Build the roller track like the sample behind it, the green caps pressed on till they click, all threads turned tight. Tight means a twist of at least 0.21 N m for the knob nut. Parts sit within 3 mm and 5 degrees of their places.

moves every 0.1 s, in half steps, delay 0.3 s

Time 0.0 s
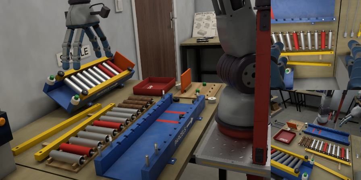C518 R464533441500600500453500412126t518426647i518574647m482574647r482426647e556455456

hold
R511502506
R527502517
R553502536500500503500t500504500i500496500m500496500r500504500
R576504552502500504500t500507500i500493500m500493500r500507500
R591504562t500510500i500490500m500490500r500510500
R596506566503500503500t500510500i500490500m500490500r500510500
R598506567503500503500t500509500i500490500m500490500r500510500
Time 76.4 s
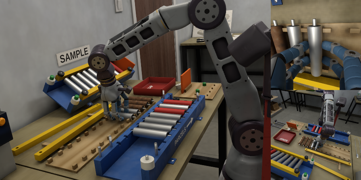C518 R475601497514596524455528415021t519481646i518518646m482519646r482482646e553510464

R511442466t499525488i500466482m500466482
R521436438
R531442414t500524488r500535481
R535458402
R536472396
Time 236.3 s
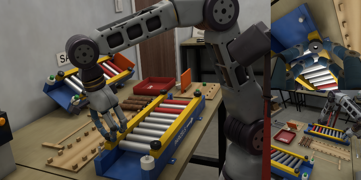C518 R477585426521597510456500590024t518480646i518520647m482512644r482488644e553510447

R495500489500618500500t500508498i499489497m500500501r500500501
R494500492500608500500t500508498i499488497m500501501r500499501
R493500493500592500500i499488496
R495500496500570500500t501507498i499491498m500502501r500498501
R498500497502544503500t500503499i499496499m500503501r500497501
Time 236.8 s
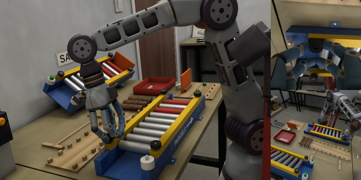C518 R476585423520597487556500583023t518481646i518520647m482507643r482492643e556509451

R503500498514508510500t500501499i500499499m500501500r500499500
R506498498523472516500t499500500i500500499m500499500r500501500
R508496502517440515500t500500499i500501500m500499500r500501500
R510496508507418507500m500500499r500500499
R508498512501400502500t500499500i500501500m500501500r500499500
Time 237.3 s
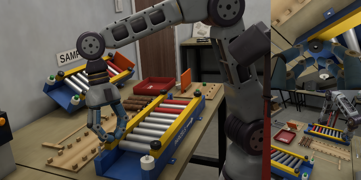C518 R475585422509599486583500555025t518479647i518521647m482509644r482490644e561507451

R505500514500386500500t500498500i500503500m500504500r500496500
R503500515500380500500t500496500i500504500m500510502r500490502
R500502517500378500500i500502500m500512503r500488503
R497502517500378500500t500499500m500511503r500490503
R493502514502380499500m500507502r500493502
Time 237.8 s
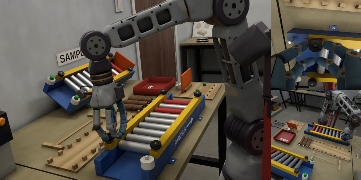C518 R477585424509600498516500599030t518477647i518523647m482510643r482489643e562507450

R491500511500380500500m500504501
R487500509500378500500m500503500
R486500507500378500500
R483502504500378500500r500499500
R484500501500378500500
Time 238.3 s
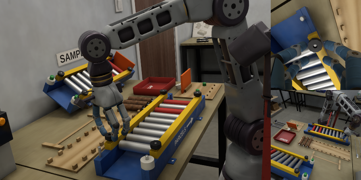C518 R476585428506600507422501562034t518475647i518525647m482523647r482477647e562507450

R486500497500378500500
R486500493500380500500
R487502492500380500500
R489500488500378500500
R493500486500378500500
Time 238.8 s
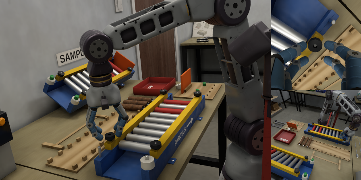C518 R471585429497600509408501461034t518475647i518525647m482525646r482476647e563507450

R494500484500378500500
R497502485500380500500
R502502484500380500500
R504502485500378500500
R508500487500378500500
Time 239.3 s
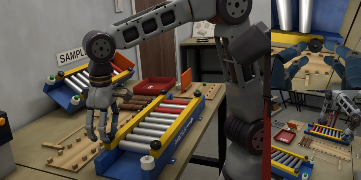C518 R469586425491600501489500401034t518475647i518525647m482525646r482476647e564507451

R511502488500382500500
R512504492500392500500
R511504495500406500500t500502500i500497500m500498500r500503500
R508504497500430500500t500505500i500495500m500495500r500505500
R506502498500454500500t500505500i500495500r500505500
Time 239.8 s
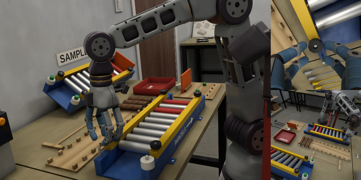C518 R471586421495600493581500441034t518475647i518525647m482525646r482476647e564507451

R503502501500476500500t500505500i500495500m500495500r500505500
Rt500506498i500492497m500493498r500508497
Rt500515494i500478491m500480492r500521491
Rt500522490i500468484m500472486r500528485
R500500500500504500500t500517493i500474489m500483492r500517492
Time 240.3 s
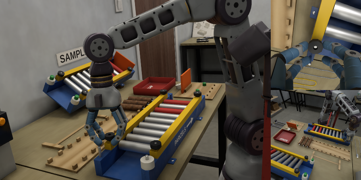C518 R472587421498600491599500483025t518480647i518521647m482519646r482482647e563507451

R497498499500518500500i500476490m500491496r500509497
R496498501500536500500t500515495i500479492m500494498r500506499
R492500503500560500500t501513495i500481493m500496499r500504499
R491500504500580500500t501512496i500483494m500497499r500502499
R488500508500600500500t500510497i500486495m500499500r500500501
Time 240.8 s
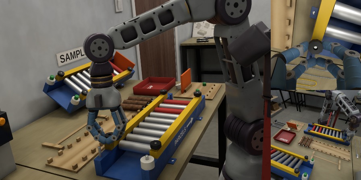C518 R472587421498600491597500475022t518481646i518519646m482507642r482495641e563507451

R490500509500614500500t500509497i500488496m500501501r500498501
R492500513500620500500t500508498i500489497m500502501r500497501
R493500514500622500500t500507498i500491497m500503501r500497501
R497500517500622500500t500506498i500492498m500504501r500496501
R501500516500622500500t500505498i500493498m500505501r500496501
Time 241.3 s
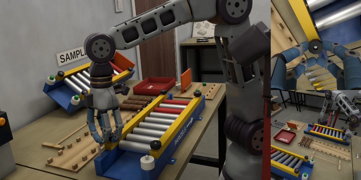C518 R470587423492600496549500413023t518480647i518519646m482508643r482493643e564507451

R503500515500622500500i500494498m500504501r500496501
R506500513500622500500i500493498m500502501r500498501
R511500512500622500500t500508497i500489496m500497499r500503499
R512500511500622500500t500511497i500486496m500493498r500507498
R514500507500622500500t500511496i500485495m500493497r500508497
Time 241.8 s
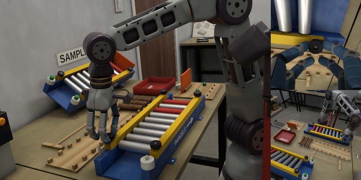C518 R469587427493600505447501415024t518480647i518520647m482513644r482488644e563507450

R515500504500622500500r500505498
R514500500500622500500t500509497i500488496m500500501r500500499
R515500497500622500500t500507498i500490497m500503501r500497501
R513500494500622500500t500506498i500492498m500504502r500496502
R513500491500622500500i500493498m500504501r500496502
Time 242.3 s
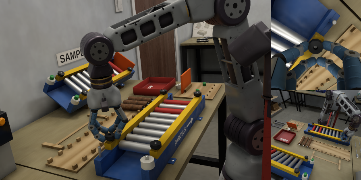C518 R473587429501600509400501505022t518481647i518519647m482508642r482494643e562507450

R509500489500622500500t501506498m500503501r500496501
R508500487500622500500i500494498m500502501r500497501
R504500485500622500500i500493498r500499500
R502500484500622500500t500507498i500491498m500499500r500502500
R497500485500620500500t500508497i500490497m500498499
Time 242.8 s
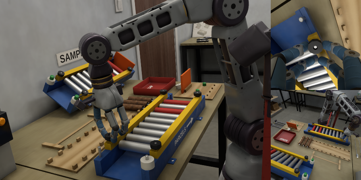C518 R477587427509600504456500590023t518480647i518519647m482512644r482489644e561508450

R495500486500618500500r500502499
R492500488500608500500t500507498i500491497
R492500491500594500500t500506498i500492497m500501500r500499500
R494500494500570500500
R495500496500544500500t500505498i500494498
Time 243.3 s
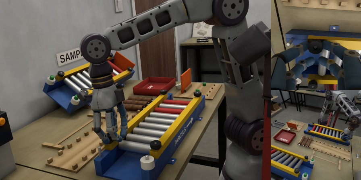C518 R477587423508600495556500583023t518480647i518519647m482512644r482490644e562507451

R500498500500506500500t500501500i500498500m500499500r500501500
R504498502500472500500t500499500i500501500m500499500r500501500
R506496506500442500500m500501500r500500499
R506496508500418500500i500501500r500499500
R506496513500398500500t500499500i500501500m500502500r500498500
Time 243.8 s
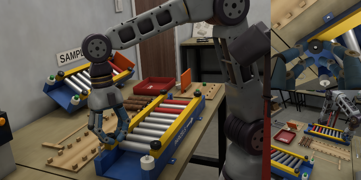C518 R476587422505600492583500556025t518479647i518520647m482512644r482490644e562507451

R507498514500384500500t500497500i500503500m500504500r500496501
R503500515500380500500t500496499i500504499m500508501r500490501
R498500516500378500500i500503500m500509502r500489502
R496500515500378500500t501500500i500501500m500507502r500491502
R493500514500378500500m500505501r500494501
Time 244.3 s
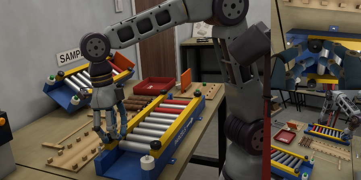C518 R477586424509600498516500599031t518476647i518523647m482515644r482488644e561507450

R489500512500378500500r500497501
R488500511500378500500t500501500
R487500506500378500500
R485500503500378500500r500499500
R483500500500376500500
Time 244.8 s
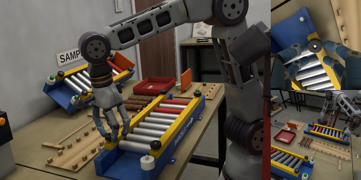C518 R475586428506600507421501561033t519475647i518525647m482524646r482476646e561507450

R484500498500376500500
R486500493500378500500
R486500490500378500500
R489500488500378500500
R494500487498378501500
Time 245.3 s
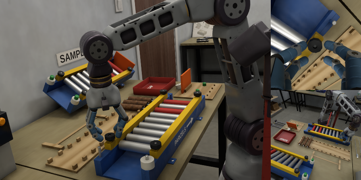C518 R471586429497600509409501459033t519475647i518525647m482524646r482475646e563507450

R497500485500378500500
R499500484500378500500
R502500484500378500500
R504500485500378500500
R508500487500378500500
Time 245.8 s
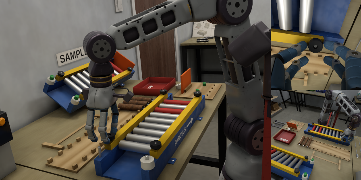C518 R469586425491600501492501400033t519475647i518525647m482524646r482475646e564507451

R509500489500380500500
R512502492500390500500
R511504495500406500500t500503500i500497500m500499500r500502500
R509504496500430500500t500506500i500494500m500496500r500505500
R506502498500454500500
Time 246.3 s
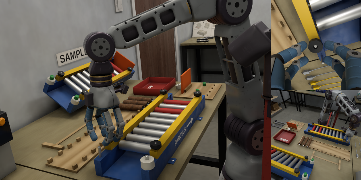C518 R471586421495600493583500444033t519475647i518525647m482524646r482475646e564507451

R504500499500476500500t500504500i500495500m500496500r500505500
Rt500502499i500498499m500500501r500501500
R500500500t500511496i500485495m500488496r500512496
Rt500518493i500475489m500478491r500522491
R500500500500504500500t500519492i500474488m500478490r500522490
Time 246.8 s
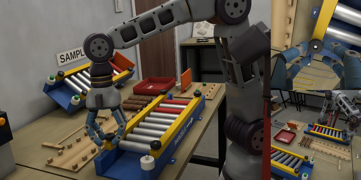C518 R473587421499600491599500487025t519480647i518521647m482520646r482481646e563507451

R498500501500518500500t500518493i500475490m500487495r500512495
R496500501500536500500t500515495i500480492m500496499r500504499
R492500503500560500500t500512496i500483494m500499500r500501500
R491500504500580500500t500511497i500486496m500502501r500498501
R488500508500602500500t500509498i500489497m500504502r500496502
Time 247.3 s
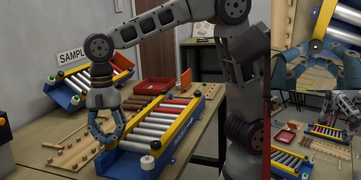C518 R472587421498600491598500479022t519481647i518519646m482506641r482494641e563507451

R490500509500616500500t500507498i500491497m500506502r500494502
R492500513500622500500t500506498i500492498m500507502r500494502
R493500514500622500500t500505498i500494498m500506502r500494502
R496502515500622500500t500504499i500495499m500505502r500495502
R498502516500622500500
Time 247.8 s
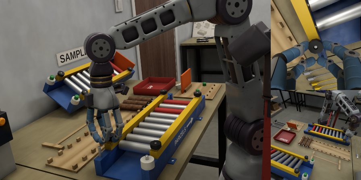C518 R470587423492600496552500414023t519481647i518520647m482511644r482490644e564507451

R503500515500622500500t500505498i500493498m500501500r500499500
R507500514500622500500t500506498i500492498m500499500r500501500
R511500512500624500500r500501499
R511500509500624500500t500507498i500491497m500497499r500503499
R514500507500622500500i500490497r500503499
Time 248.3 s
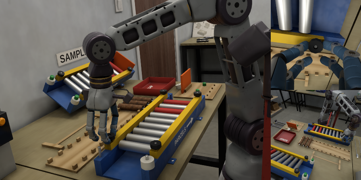C518 R469587427493600505450501413024t518480647i518520647m482516646r482484646e563507450

R515500504500622500500
R514500500500624500500
R515500497500624500500i500492498r500499500
R514500495501622502500t500506498i500493498m500501500
R513500491500622500500i500494498m500502501r500498501
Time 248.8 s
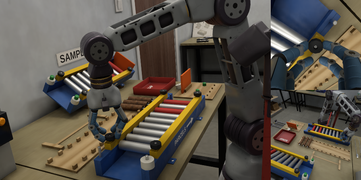C518 R473587429501600509400501503023t518480647i518520647m482514645r482487645e562507450

R509502489500622500500t500506498r500498501
R508502487500624500500
R504500485500624500500
R502500484500622500500
R497500485500622500500i499493498r500501500
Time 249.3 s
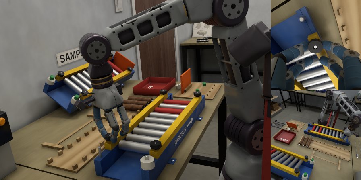C518 R477587427509600504455500589023t518480647i518520647m482515645r482485645e561507450

R495500486500620500500i499493498m500500499r500501499
R492500488500610500500i499492498m500499499
R492500491500594500500i499493498
R494500494500570500500t501507498i499491498m500499500r500501500
R496500498500544500500t500506498i499493498m500499500r500501500
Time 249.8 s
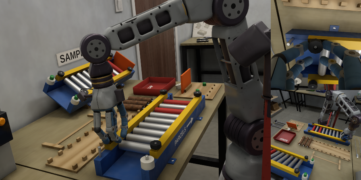C518 R477587423508600495556500583023t518480647i518520647m482515645r482486645e562507451

R500500500500508500500t500502500i500498500
R504498502500476500500t500499500i500501500m500501500r500499500
R506496506500444500500m500502500r500498500
R506496508500422500500t500499499i500501499
R505498511500404500500i500501499m500503500r500498500
